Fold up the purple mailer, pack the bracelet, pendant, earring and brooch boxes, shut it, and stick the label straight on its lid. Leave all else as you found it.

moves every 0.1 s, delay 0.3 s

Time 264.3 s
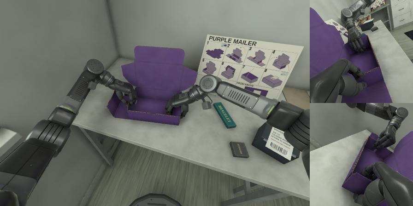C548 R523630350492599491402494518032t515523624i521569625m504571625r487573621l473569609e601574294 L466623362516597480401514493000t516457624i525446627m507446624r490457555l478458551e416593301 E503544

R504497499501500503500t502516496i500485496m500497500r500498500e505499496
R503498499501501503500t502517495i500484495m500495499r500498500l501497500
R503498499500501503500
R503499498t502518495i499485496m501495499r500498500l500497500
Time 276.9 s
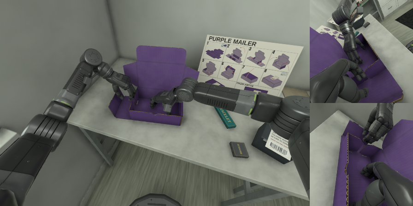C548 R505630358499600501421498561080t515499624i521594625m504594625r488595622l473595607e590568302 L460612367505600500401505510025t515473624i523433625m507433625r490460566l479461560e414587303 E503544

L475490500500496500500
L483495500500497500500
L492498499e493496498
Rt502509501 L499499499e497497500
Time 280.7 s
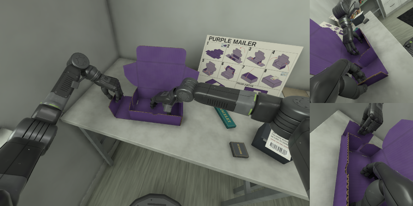C548 R505630358499600501421498561080t515499624i521594625m504594625r488595622l473595607e590568302 L448619368506600500400506505002t515464625i524447626m507447626r490460566l479461560e408588300 E503544

L502497499500500501500t505467482i497513492m498515490r500500497
L506493499500500503500t505465482i497517491m497517490r500500497l501499497
L509489498500500504500t505467483i497517492r500500497
L511487498500500504500m497518490r500500497l500500498
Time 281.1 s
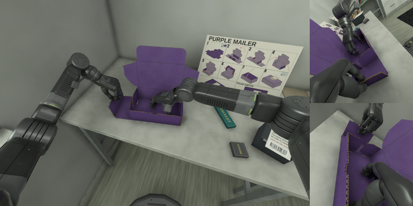C548 R505630358499600501421498561080t515499625i521594625m505594625r488595622l473595607e590568302 L448619368506600500400506506000t515461624i521449625m507448625r490460563l479461557e408588300 E503544

Rt501509500 L512486498500500505500r500500497l500500498
L513485498500500505500
L514484498501499505500r500499498l500499498
Rm499500500 L514484497501499506500
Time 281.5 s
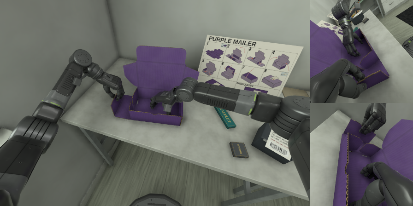C548 R505630358499600501421498561080t515499625i521594625m505594625r488595622l473595607e590568302 L452615367500600500400500506000t515460624i523449625m507448625r490460560l479460554e410587301 E503544

L514484497500500506500
L514486498500500505500t505468484m498519489r499499499l500499499
L511490498500500504500
L507494498
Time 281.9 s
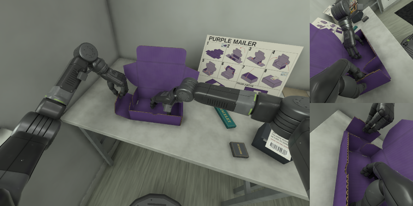C548 R505630358499600501421498561080t515499624i521594625m504594625r488595622l473595607e590568302 L457610367492600501400492505000t515460624i523449625m506447626r490459558l479459552e413584304 E503544

L499500499500500499500m498520488r500499499
L490506501500500496500
L485511502499500494500
Rt501509501 L484513502499500494500
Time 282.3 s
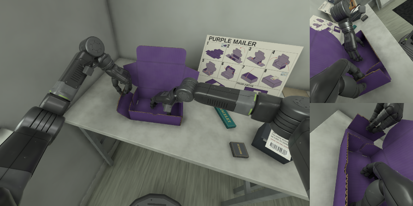C548 R505630358499600501421498561080t515499624i521594625m504594625r488595622l473595607e590568302 L460606366487599501401487505000t515459624i523448625m506447626r490458557l478458551e414583305 E503544

L487510501500499496500
L494505500500499498500
hold
hold
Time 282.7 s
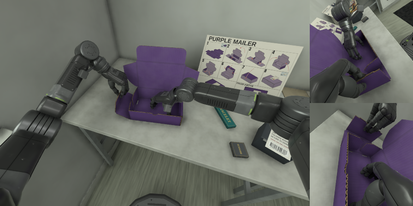C548 R505630358499600501421498561080t515499624i521594625m504594625r488595622l473595607e590568302 L455611367495600500400495506000t515459624i523449625m506447626r490458556l478458551e411585303 E503544

hold
Lt502483494i498509497m499511495
Rt502509502 Lt501500500i500501500m500501500
Lt500501500i500499500m500499500
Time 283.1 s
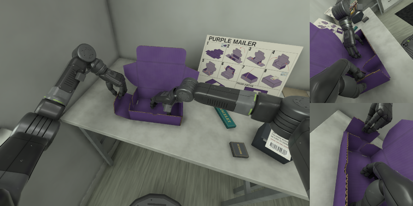C548 R505630358499600501421498561080t515499624i521594625m504594625r488595622l473595607e590568302 L454612367496600500400496505000t514460624i523449625m506447626r490458556l478458551e411586302 E503544

Lt500501500i500498500m500498500
Lt500501499i500497500m500498499
Lt500502499m500498499
Lt500508500i500491500m500492500r500501502l501502502
Rt501509500 Lt501512501i500488500m500488500r500502506l500501503
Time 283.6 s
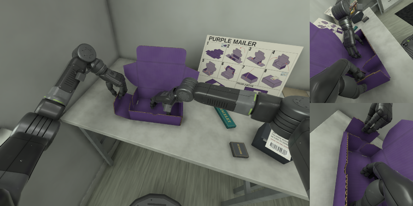C548 R505630358499600501421498561080t515499625i521594625m504594625r488595622l473595607e590568302 L454612367496600500400496505002t514463624i523446626m506445626r490458556l478458551e411586302 E503544

Rt501508500 Ll500502506
Lt500504500
Li501498500r500500502l500500503
Lr500500502l501500502
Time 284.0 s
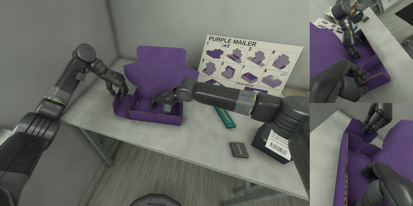C548 R505630358499600501421498561080t515500625i521594625m504594625r488595622l473595607e590568302 L454612367496600500400496505021t515472624i523436626m506435626r490459560l478460554e411586302 E503544

Lr500500502
Lr500500502
Lr500500502l500500501
hold
L500493499
L500484499
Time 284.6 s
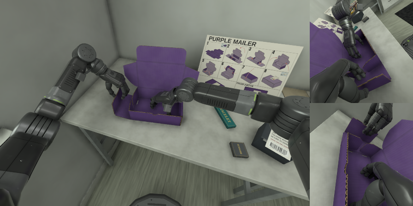C548 R505630358499600501421498561080t515499624i521594625m504594625r488595622l473595607e590568302 L454612367496600500400496505027t515474624i524433626m506432626r490460565l479461559e411586302 E503544

L500474499500501499500
L500468498500501498500
L500470496500501494500
L499480492499501488500
L498490490498501484500
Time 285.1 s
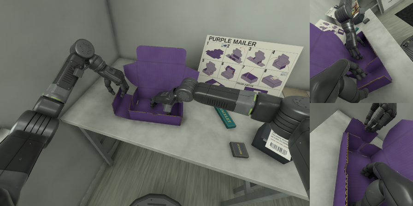C548 R505630358499600501421498561080t515499624i521594625m504594625r488595622l473595607e590568302 L454605367496600500400496506027t515474624i524433626m506432626r490460566l478461560e411582304 E503544

L498496488498502482500
L499497488498502481500
Rt502508501 L499498489498502481500
L499498491499502484500
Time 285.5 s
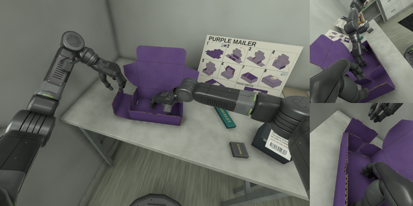C548 R505630358499600501421498561080t515499624i521594625m504594625r488595622l473595607e590568302 L454597364514599499401514507027t515474624i524433626m506432626r490460566l478461560e408585301 E503544

L499498492499501488500
L500498494499501493500
hold
hold
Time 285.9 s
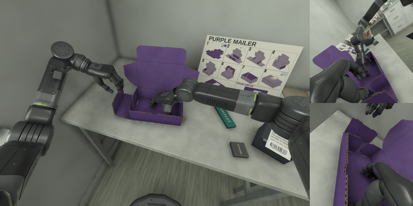C548 R505630358499600501421498561080t515499624i521594625m504594625r488595622l473595607e590568302 L454596360538592497408538509027t515474624i524433626m506432626r490460566l478461560e407591297 E503544

L501499500500500500500
hold
hold
Lt500504501i500494501m500498500r500500501
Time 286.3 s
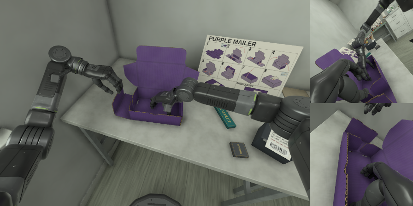C548 R505630358499600501421498561080t515499624i521594625m504594625r488595622l473595607e590568302 L454596359542591496410542509027t515474624i524433626m506432626r490460566l478461560e407591297 E503544

Lt500515502i499482502m500488502r500503512l501502505
Lt500528501i498472501m499476502r498488541l501500525
Lt501529499i497473498m498471501r496460553l497476545
Lt501523497i498481496m498479499r497435538l492441537
Li499490497m499485497r500454514l493439514
Lr501477500l497465497
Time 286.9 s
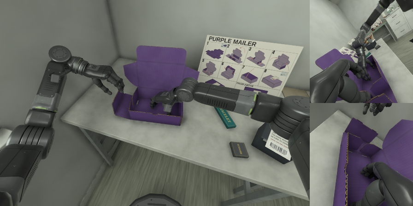C548 R505630358499600501421498561080t515499624i521594625m504594625r488595622l473595607e590568302 L454596359542591496410542509070t514495626i523408628m506414628r489457597l480463578e407591297 E503544

Lr501489498l500488496
Rt502509502 Ll500496498
L500500499r500495499l500497498
R500505497 L500500497l500497499 B501500500
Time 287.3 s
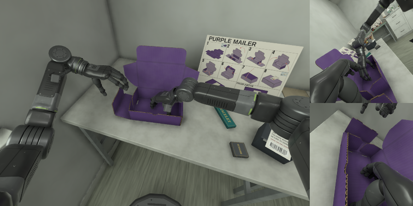C548 R505630358499600501421498561080t515499624i521594625m504594625r488595622l473595607e590568302 L454596359542591496410542510096t515512623i521394624m504394625r488400623l472400605e407591297 E503544

R499505495 L499499495 B504499500
R498505492t502508501 L498499493 B507498500
R498505489e505502497 L497500491e491503492 B510497500
R497505487501501502500t502507500e505502497 L497500489 B511497500
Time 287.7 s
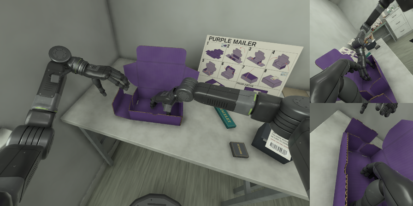C548 R504630358499600501421498561080t514500625i521594625m504594625r488595622l473595607e590568303 L454596358542591496410542510096t515512623i521394624m504394625r488393622l472396602e406592297 E503544

R496505486t502507500 L496499487 B513496500
R496505485 L496499486 B513496500
R497505486t502507501 L497499487 B512496500
R498505488 L498499489 B510497499
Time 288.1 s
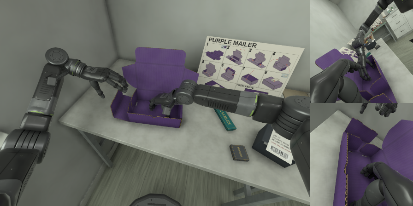C548 R503630353499600502421498561080t515499625i521594625m504594625r488595622l473595607e591568302 L453596354542591496410542510096t515512623i521394624m504394625r488393622l472396602e403594293 E503544

R498505490 L498498491 B508498500
R499505493t501507501 L498499493 B505499500
R500505496
hold
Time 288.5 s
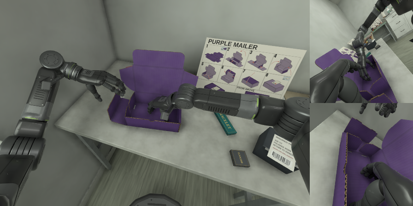C548 R501630348498600502421498561080t516499625i521594625m504594625r488595622l473595607e592569301 L451596349542591496410542509096t515512623i521394624m504394625r488393622l472396602e400596289 E503544

Rt501508501
hold
hold
R501499500500500500500 L500509501500500497500
